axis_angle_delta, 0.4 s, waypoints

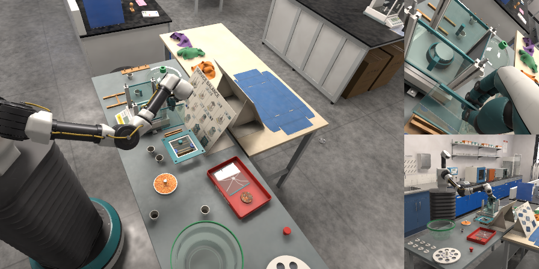R 496 -521 212, 0 0 -100, 77 64 0, 0, tips 15 41 124, 23 53 125, 7 52 126, -10 42 56, -22 42 51. Base. Camera -390 -821 1123, 64 10 -76, 22 -97 6

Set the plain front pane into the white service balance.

position: 1.5 1.5 3.5; rotation: -0.31 0.54 -0.78 5.5; thumb: 0.8 4.6 -3.3; index: -0.4 -2.3 -1.3; middle: -0.3 -2.6 -1.7; ring: 0.0 0.0 0.0; little: 0.0 0.0 0.0
base: 0.0 0.0 0.0
